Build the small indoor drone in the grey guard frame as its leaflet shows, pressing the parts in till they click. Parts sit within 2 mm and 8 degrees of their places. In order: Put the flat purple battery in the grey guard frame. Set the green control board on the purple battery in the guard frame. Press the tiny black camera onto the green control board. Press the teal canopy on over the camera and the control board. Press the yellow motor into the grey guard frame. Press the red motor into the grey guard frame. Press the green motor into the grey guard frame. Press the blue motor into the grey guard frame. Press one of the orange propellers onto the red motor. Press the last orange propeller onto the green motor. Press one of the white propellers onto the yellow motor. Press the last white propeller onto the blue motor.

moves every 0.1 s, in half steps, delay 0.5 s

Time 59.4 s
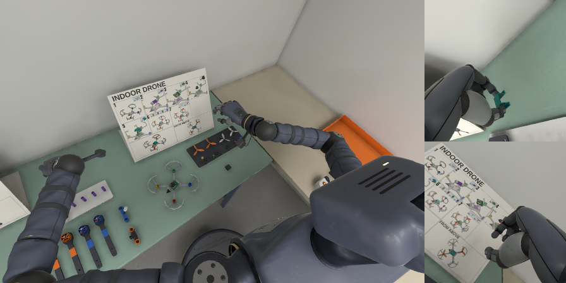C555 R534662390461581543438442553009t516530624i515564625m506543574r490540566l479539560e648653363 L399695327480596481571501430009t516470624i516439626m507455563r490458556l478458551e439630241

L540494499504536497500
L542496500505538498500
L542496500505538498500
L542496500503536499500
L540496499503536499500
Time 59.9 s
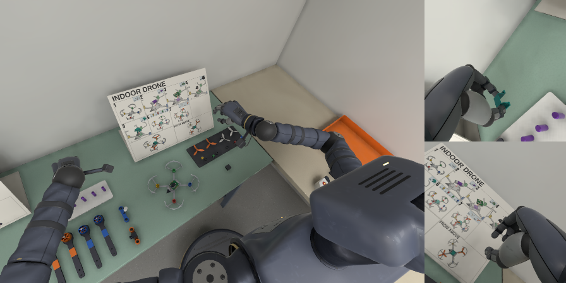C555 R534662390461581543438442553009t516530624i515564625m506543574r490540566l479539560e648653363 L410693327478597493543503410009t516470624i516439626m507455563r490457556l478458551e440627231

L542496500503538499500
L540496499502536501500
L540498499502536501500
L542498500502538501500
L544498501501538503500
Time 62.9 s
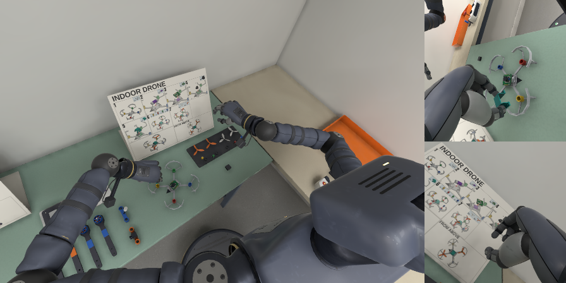C555 R534662390461581543438442553009t516530624i515564625m506543574r490540566l479539560e648653363 L477692330506594532400505503009t516470624i516439626m507455563r490457556l478458551e439631243

L541508502504536502500e501506540
L541508502504536502500
L541510502506538501500
L539512501506538501500
L537514502506536501500
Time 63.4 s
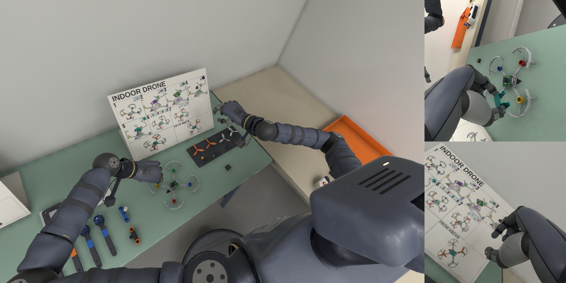C555 R534662390461581543438442553009t516530624i515564625m506543574r490540566l479539560e648653363 L479693330508594533401504512009t516470624i516439626m507455563r490457556l478458551e439632246

L532518502505534498500
L523520502504528497500
L513518500503522499500
L505512498503512499500
hold
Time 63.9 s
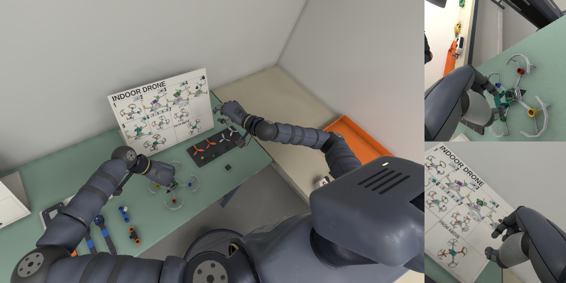C555 R534662390461581543438442553009t516530624i515564625m506543574r490540566l479539560e648654363 L490695330517593533409502542009t516470624i516439626m507455563r490457556l478458551e439635255

hold
hold
L500506500498504499500
L499514502499506497500
L500516500501506498500
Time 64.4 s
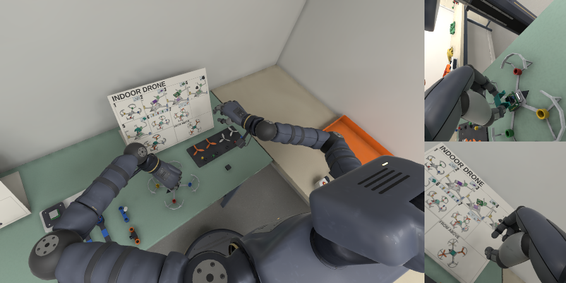C555 R534662390461581543438442553009t516530624i515564625m506543574r490540566l479539560e648654363 L496700330526591531422501562009t516470624i516439626m507455563r490457556l478458551e441638262

L498514499
L498510499
L500506500
L502504501
L500504500
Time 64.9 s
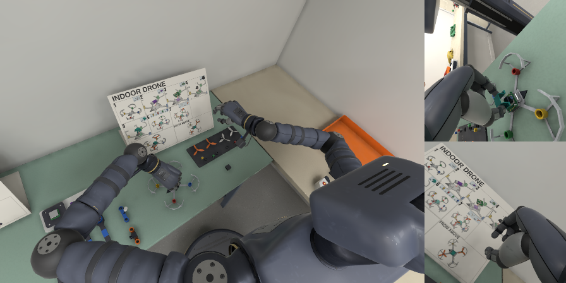C555 R534662390461581543438442553009t516530624i515564625m506543574r490540566l479539560e648654363 L496701330528591530423502564009t516470624i516439626m507455563r490457556l478458551e442639263

L500506500
hold
L500504500
hold
hold
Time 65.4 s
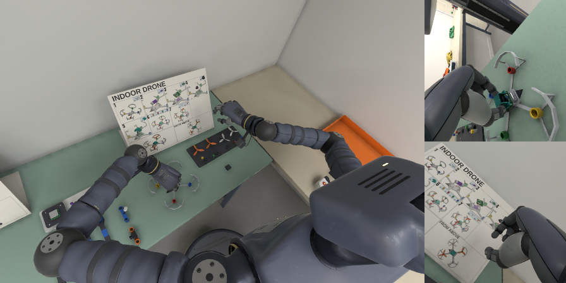C555 R534662390461581543438442553009t516530624i515564625m506543574r490540566l479539560e648654363 L496704331528591531424502565009t516470624i516439626m507455563r490457556l478458551e442640263

L500492500e497488501
L501482498
L501484498
hold
hold
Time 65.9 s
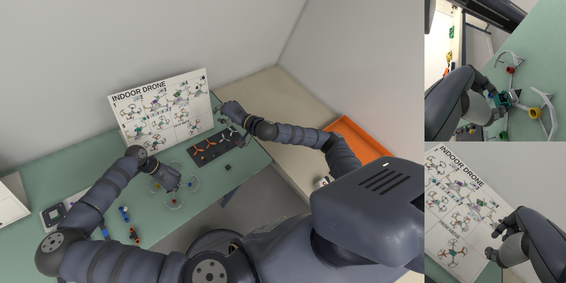C555 R534662390461581543438442553009t516530624i515564625m506543574r490540566l479539560e648654363 L495704331528591531424502565009t516470624i516439626m507455563r490457556l478458551e442641263

hold
L499506502
L499510502
L500510500
L500506500
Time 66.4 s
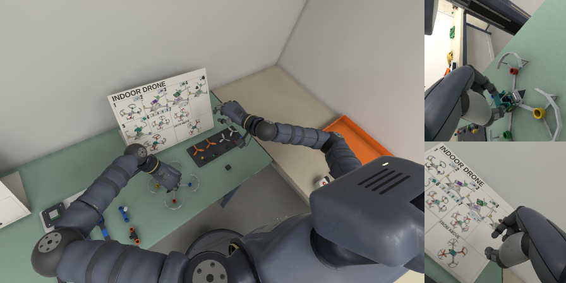C555 R534662390461581543438442553009t516530624i515564625m506543574r490540566l479539560e648654363 L496702330528591531424502565009t516470624i516439626m507455563r490457556l478458551e441639263

L500504500
L500504500
L500504500
L500504500
L500504500
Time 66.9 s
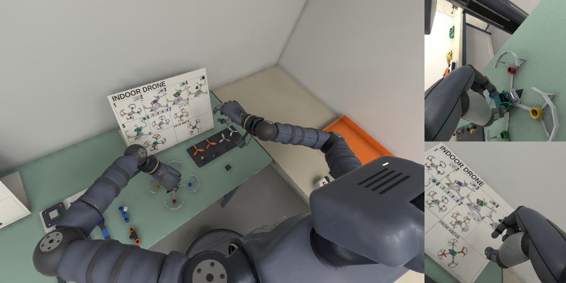C555 R534662390461581543438442553009t516530624i515564625m506543574r490540566l479539560e648654363 L495704331528591531424502565009t516470624i516439626m507455563r490457556l478458551e442639263

hold
hold
Lt503481494i503518493m500500501r500501501l501501501
Lt504471488i505528487
L500508500t505469487i506530486
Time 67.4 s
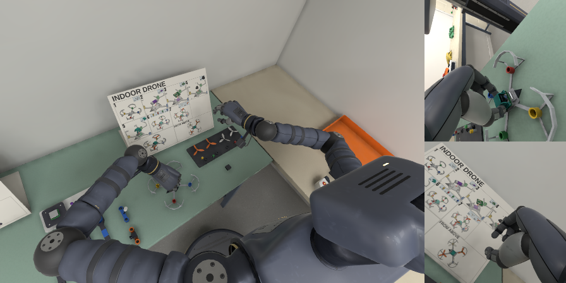C555 R534662390461581543438442553009t516530624i515564625m506543574r490540566l479539560e648654363 L495704331528591531424502565009t516470624i516439626m507455563r490457556l478458551e442640263

L500512500t505468487i506531485m500500499r500499500
L500516500l500499499
L500520500
L500524500
L500528500t503469487i506532484r499500499
L500524500
L500528500
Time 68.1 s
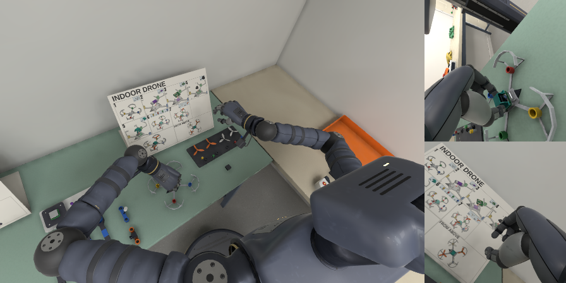C555 R534662390461581543438442553009t516530624i515564625m506543574r490540566l479539560e648654363 L495704331529591531424502565007t516469624i515439625m507455564r490458557l479459552e442640263

L500532500
L500534500
hold
L502534501496500503500
hold
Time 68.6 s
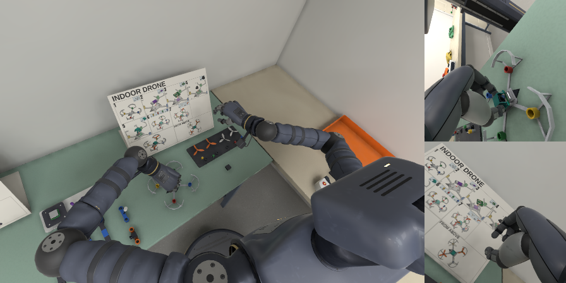C555 R534662390461581543438442553009t516530624i515564625m506543574r490540566l479539560e648654363 L495706331529591531424502565007t514469624i515439626m507455563r490457556l478458551e442641263

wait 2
L500514500t502484495i503517494
L500498500t500499500i500500501
L502494501t500502500i500499500
Lt500503500i500497500
Lt500504500i500497499
Lt500504500i500494499m500500502r500501502l500501501
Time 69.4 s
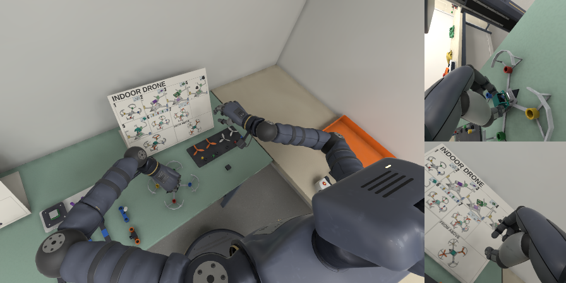C555 R534662389461581543438442553009t516530624i515564625m506543574r490540566l479539560e648654363 L495706330529590531424502565007t514469624i515439625m507455563r489457556l478458551e442641263

Li500496499m500503504r501503504l501503503
Lt501501500m500501509r500501505l500501504
R499502497t499502500i500498500 L500498500m500501507r500501503l501502504
R499506488493500501500t500506499i501493498m500500499r500500499l500500499 L501484498i500500501m500500506r500499504l501501506
R495512478484500501500t499502500i500498500m500501500r500500499l501500500e495498502 L500464500r500499504
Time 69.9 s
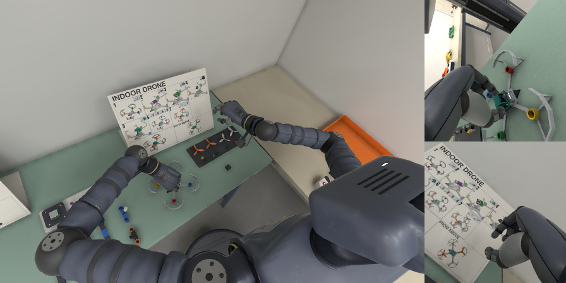C555 R534662390461581543438442553009t516530624i515564625m506543574r490540566l479539560e648653363 L495705330528591530424502565013t514473624i515435626m507455563r489457556l478458551e442641263

R493520468477500502500t501508498i502491498m500500499l500500499e493502501 L495444502501500507500m500500502r500499503
R491528463472498502500t500498501i500503501m500500501l500500501e492510498 L488432506505498513500m500499502r500500502
R489536462470498503500r500500501e494516495 L466430515506496520500
R489538462467500504500i499505501e492516494 L445432527507494528500r500501501
R490542464468500502500 L427442536508494530500r500501501
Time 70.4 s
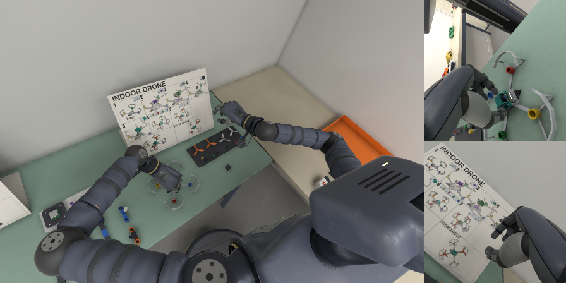C555 R534663389461582542438443554006t515531624i515562625m506543574r490540566l479539560e647654363 L495704330528591530424502565016t515475624i515431625m507457571r490459561l478461556e442640263

R492544465468500502500 L418458538509494528500
R491544467468500502500 L411472542510494529500r500501501e500472513
R492544470468500502500 L410480541510494531500
R492548470468500502500 L411488542510494531500
R493548472468498502500 L414498541509494528500
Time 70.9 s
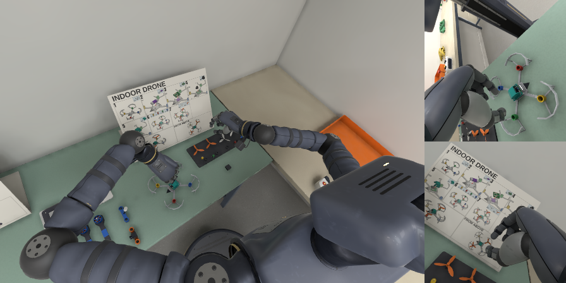C555 R531671379458589519439457567006t515532624i516562625m506544575r490540566l478539560e645656362 L488686334513593535423488562016t515475624i515431626m507457574r490459565l479461559e440631262

R494548475469498501500 L423506536508494526500
R495546478471500501500 L436512532507496523500
R496540485477500502500e501508494 L456518523507496519500
R497530492482500500500e502502496 L474520512506498512500
R499516497 L489514504502500505500
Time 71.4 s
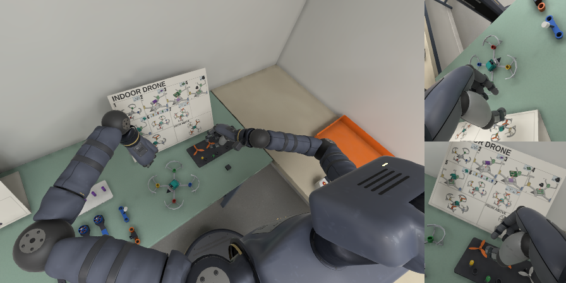C555 R529683369456589492440478577006t515531625i516562625m506544575r490540566l478539560e644662359 L463678345486589543427461556016t515475624i515431626m507457574r490460566l479461559e440625265

hold
hold
L500500500
hold
R501494498508500497500
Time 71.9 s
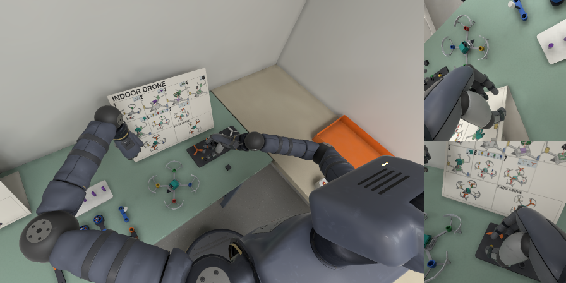C555 R527694363455584470440496580006t515531625i516562625m506544575r490540566l478539560e645666357 L447682353468582547433445551016t515475624i515431626m507457574r490460566l479461559e441625269

R499490497517502493500
R498488495524504487500
R498488495529506485500
R498486495532506484500
R498486495532504484500
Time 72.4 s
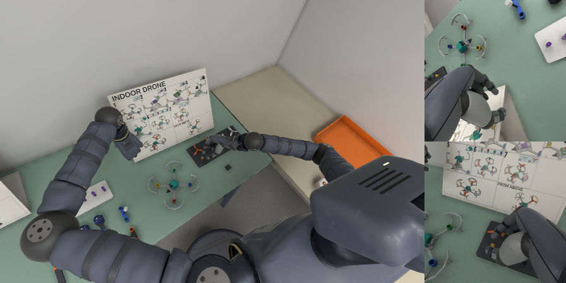C555 R528695363456585471440496580006t515531625i516562625m506544575r490540566l478539560e644666357 L447682353468582547434445551016t515475624i515431626m507457574r490460566l479461559e441625269

R497486496532504484500
R498488495529506485500
R498490495526504488500
R499494497520502492500
R501500498511502496500
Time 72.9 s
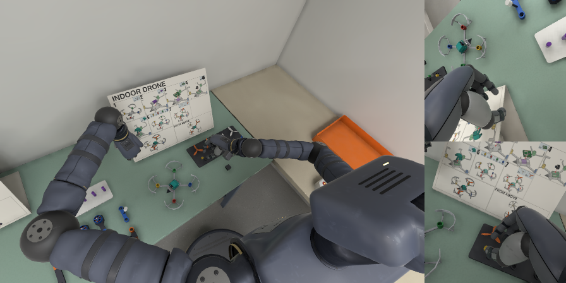C555 R527692362466594494442484580006t515531625i516562625m506544575r490540566l478539560e638666358 L447682353468582547434445551016t515475624i515431626m507457574r490460566l479461559e441625269

R500500500
hold
R500500500
hold
B491500500
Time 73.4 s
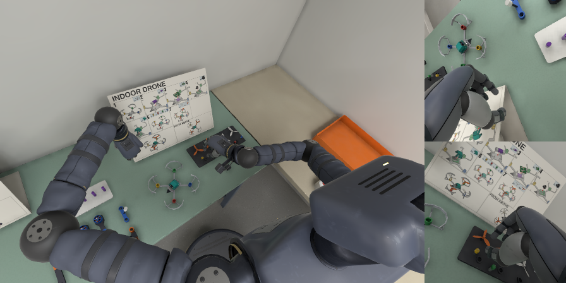C555 R527689362476595518442471577006t515531625i516562625m506544575r490540566l478539560e629666359 L447682353468582547434445551016t515475624i515431626m507457574r490460566l479461559e441625269

B476500500
B460500500
B451500501
B449500501
B453500501
B465500500
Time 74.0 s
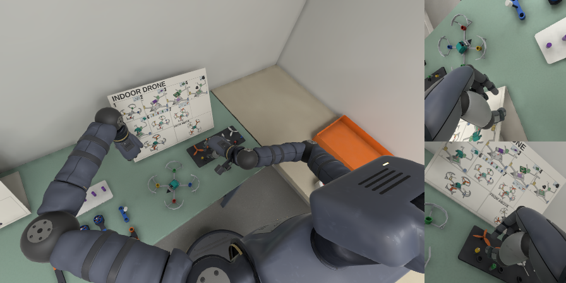C555 R528690361476596517443472577006t515531625i516562625m506544575r490540566l478539560e630666358 L447683352468583546433446551016t515475624i515431626m507457574r490460566l479461559e442625268

B481500500
B495500505
B501500520
R497502501 L497502501500498500500 B502500538
B500500553
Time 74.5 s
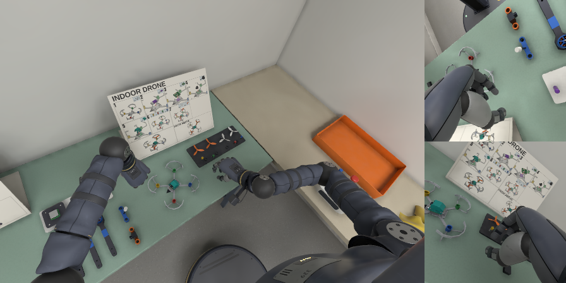C555 R538689336476595518442471576006t515531625i516562625m506544575r490540566l478539560e639666336 L458681326468582547434445550016t515475624i515431626m507457574r490460566l479461559e451625245

R497498494501500498500 L498498492 B500500560
R499498495 L499498495 B500500560
Re498492506 B500500551
B500500535
R502498504 B500500516
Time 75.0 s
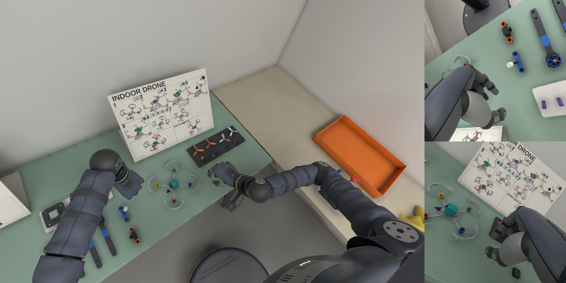C555 R531690331475595515437472572006t515531625i516562625m506544575r490540566l478539560e635666334 L451683315464582544430445545016t515475624i515431626m507457574r490460566l479461559e452625233

R505498504 L505498504
hold
hold
hold
hold
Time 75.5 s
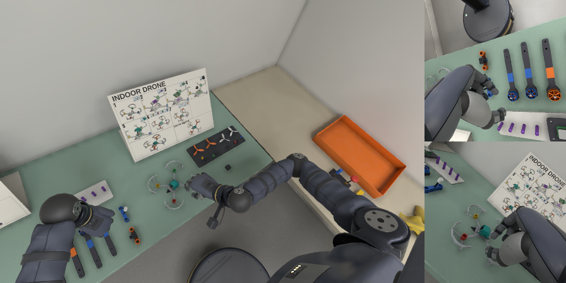C555 R512689317473596511424472559006t515531625i516562625m506544575r490540566l478539560e611665342 L436682287456582537422445531016t515475624i515431626m507457574r490460566l479461559e453625204

L500500500
hold
hold
hold
R504500514496500502500
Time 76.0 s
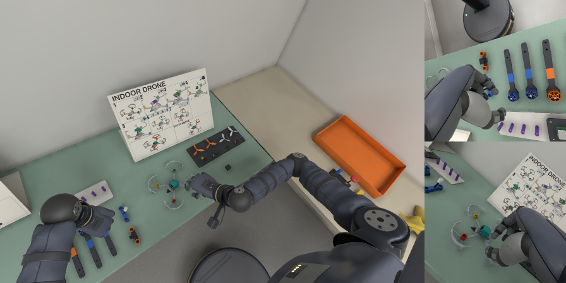C555 R513689318473596511425472559006t515531625i516562625m506544575r490540566l478539560e612665342 L437682288456582537423445531016t515475624i515431626m507457574r490460566l479461559e453625205

R511500530490498502500
R517500548485498503500
R522500561482496503500
R524502573476496503500
R528500584472496505500
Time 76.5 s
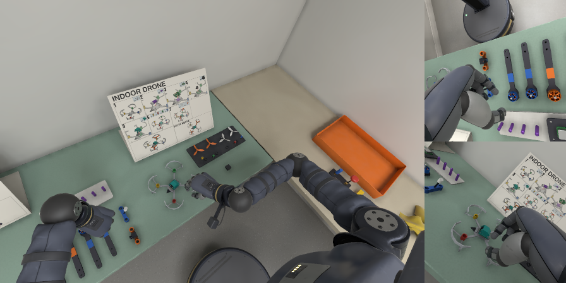C555 R513689318473596511425472559006t515531625i516562625m506544575r490540566l478539560e612665342 L437682288456582537423445531016t515475624i515431626m507457574r490460566l479461559e453625205

R529500593472496505500e572456517
R530502594471496507500
R530504591471496507500
R528508587472496505500
R523512575476496506500
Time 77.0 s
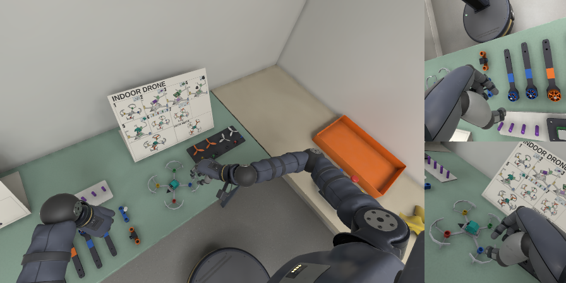C555 R518690333470595493424481562006t515531625i516562625m506544575r490540566l478539560e626661345 L437682288456582537423445531016t515475624i515431626m507457574r490460566l479461559e453625205

R519516558480496504500
R513520537485498503500
R509522521490498502500
R504516508494500500500
hold
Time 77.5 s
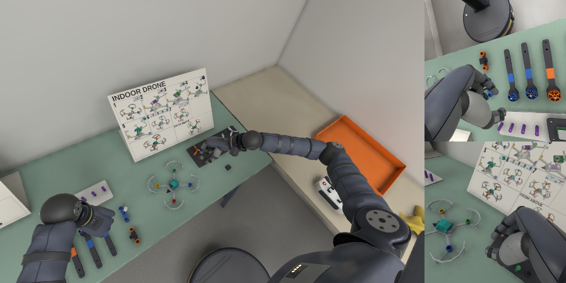C555 R526691358466588466422493562006t515531625i516562625m506544575r490540566l478539560e642650348 L437682288456582537423445531016t515475624i515431626m507457574r490460566l479461559e453625205

R500500497500500500500
hold
R500502500
R492510504
R484520507
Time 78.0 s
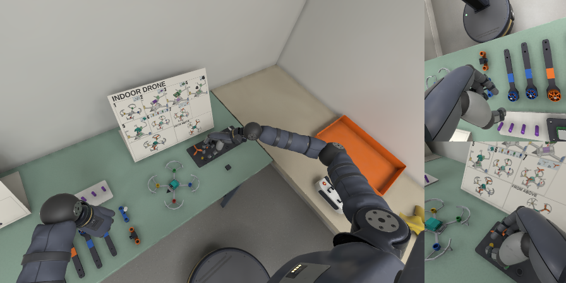C555 R528695364465584458421498562006t515531625i516562625m506544575r490540566l478539560e642651348 L437682288456582537423445531016t515475624i515431626m507457574r490460566l479461559e453625205

R484534507
R489542504
R494536500
R500528500
hold
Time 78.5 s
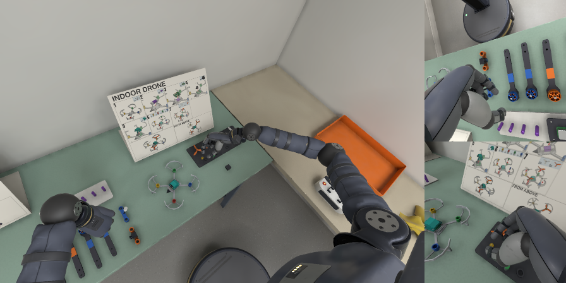C555 R527696364465584458421497561006t515531625i516562625m506544575r490540566l478539560e641652348 L437682288456582537423445531016t515475624i515431626m507457574r490460566l479461559e453625205

R500504500
hold
hold
Rt500505500i500497500
Rt500506500i500496500
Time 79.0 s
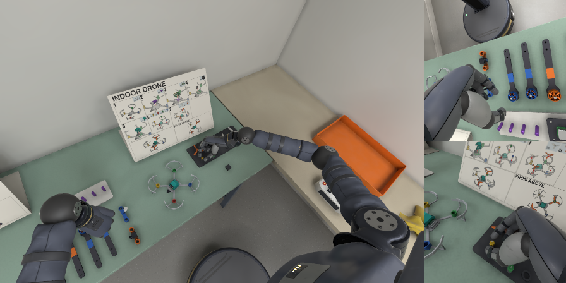C555 R525705365465584458421498561006t515531625i516562625m506544575r490540566l478539560e637656347 L437682288456582537423445531016t515475624i515431626m507457574r490460566l479461559e453625205

Rt500506500
Rt500505500i501496500
Rt500502499i500499499
Rt501506498i501494498m500500498r500500498l501500498
Rt501510496i501490496m500500497r500500497l501500497
hold
Rm500500497r500500497l501500497
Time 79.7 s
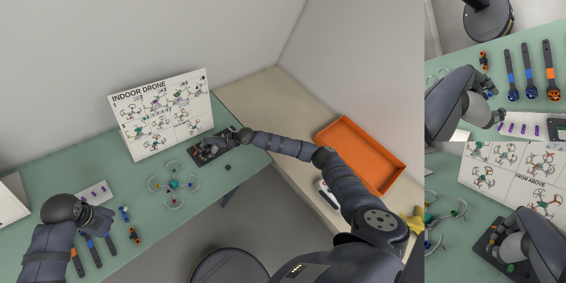C555 R525706365465584458421497561000t515536625i516559625m506544575r490540566l478539560e637656347 L437682288456582537423445531016t515475624i515431626m507457574r490460566l479461559e453625205

Rm500500497r500500497
Rm500500497l501500497
Rm500500497r500500497
hold
R500498500m500500497r500500497l500500498
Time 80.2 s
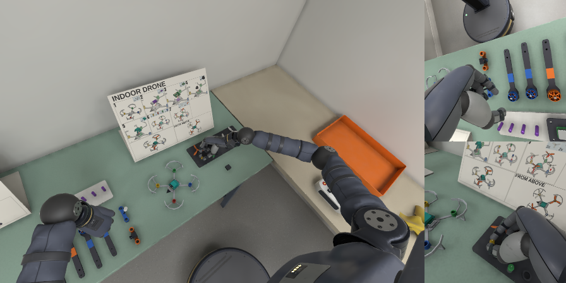C555 R525705365465584458421497561000t515538624i516558625m506544572r490540564l479539558e637656347 L437682288456582537423445531016t515475624i515431626m507457574r490460566l479461559e453625205

R500484500
R500468500503500500500m500500497r500501498l500501498
R498462496514506502500
R495462488524512502500m500500497r499501499l500501499
R484462479530516502500
R474462472530518505500m500501498r499501499l500501499
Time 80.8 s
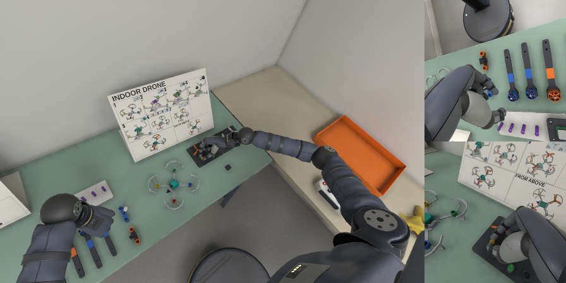C555 R525705365465584458421497561000t515538624i516558625m507544568r491540560l480539554e637656347 L437682288456582537423445531016t515475624i515431626m507457574r490460566l479461559e453625205

R463468466530520507500e478532489
R456472460529522509500e460542485
R444476452526524509500r500501499l500501500e440554478
R433480446523526509500e418560470
R426486439515526510500e403558462
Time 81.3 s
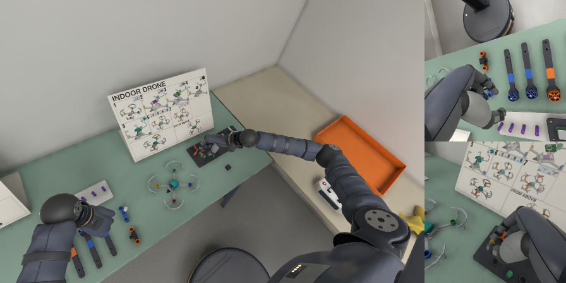C555 R522695363461589478427484567000t515538624i516558625m507544563r490541557l479540552e639655347 L437682288456582537423445531016t515475624i515431626m507457574r490460566l479461559e453625205

R421494435504524511500e399552456
R418504436492520509500e398540453
R421512438481516507500e404528452
R429518448472514505500e420520455
R440524457466510503500e436512461
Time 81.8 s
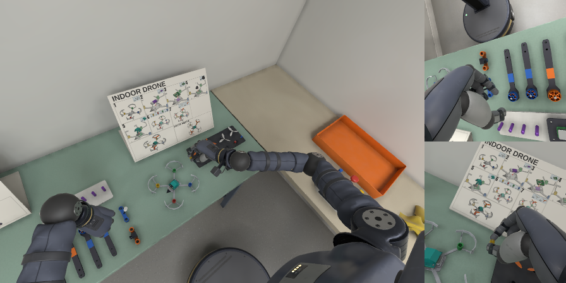C555 R509689353453588506443464574000t515538624i516558625m507545563r490542556l478542551e626666342 L437682288456582537423445531016t515475624i515431626m507457574r490460566l479461559e453625205

R455532467466506500500
R467534477467504498500
R481530489472500499500
R493522496479498500500
R499512502487500500500
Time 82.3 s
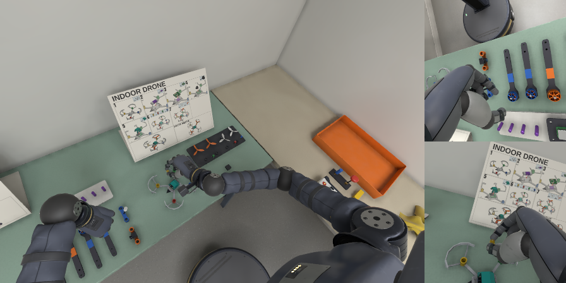C555 R486691335448585503461472588000t515538624i516558625m507545563r490542556l478542551e597676328 L437682288456582537423445531016t515475624i515431626m507457574r490460566l479461559e453625205

R502504501
R500500500500500500500
hold
R500500500
R503508500
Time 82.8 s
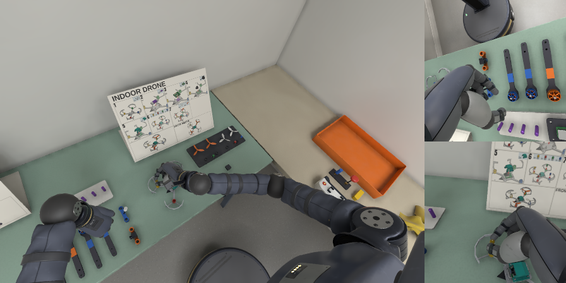C555 R480699330448584482462496592000t515538624i516558625m507545563r490542556l478542551e593678324 L437682288456582537423445531016t515475624i515431626m507457574r490460566l479461559e453625205

R503518500501500498500
R502520501
R500518500
R500514500
R501510498
R501508498
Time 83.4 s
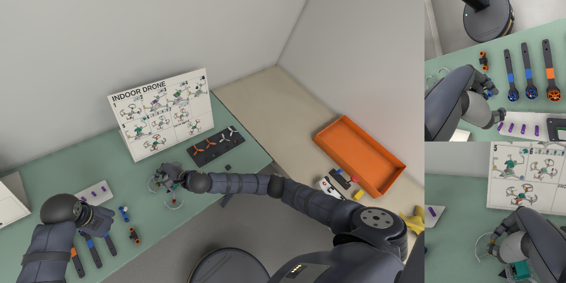C555 R480700330448584482462497592000t515538624i516558625m507545563r490542556l478542551e594678324 L437682288456582537423445531016t515475624i515431626m507457574r490460566l479461559e453625205

R502510501
R502508501
R500508500
hold
R500502500
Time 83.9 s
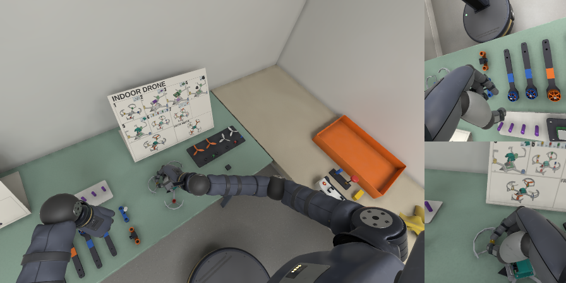C555 R480704330449584482462496592000t515538624i516558625m507545563r490542556l478542551e594679323 L437682288456582537423445531016t515475624i515431626m507457574r490460566l479461559e453625205

hold
hold
R500504500t502516494i503484494m500500501
R500508500t504525489i505475489r500500501
R500510500t503527487i505474487r500501500
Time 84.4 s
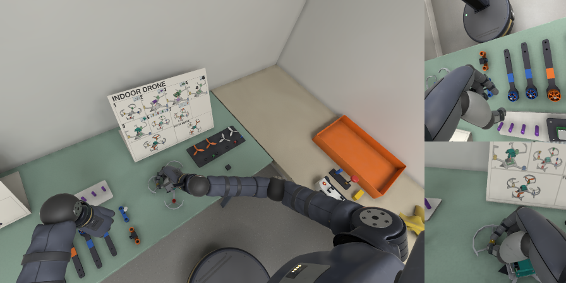C555 R480706330449584482462496592000t515538624i516558625m507545563r490542556l478542551e594680322 L437682288456582537423445531016t515475624i515431626m507457574r490460566l479461559e453625205

R500512500i505474487
R500516500m500500499
R500520500t503526488
R502522501
R502524501e502500501
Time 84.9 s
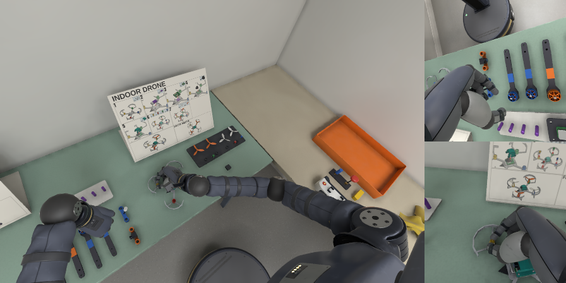C555 R480707330449584482462496592000t516538624i516557625m507545563r490542556l478542551e594680322 L437682288456582537423445531016t515475624i515431626m507457574r490460566l479461559e453625205

R500524500
hold
hold
R500508500t500514495i502486495
R500496500t499500500i500499500
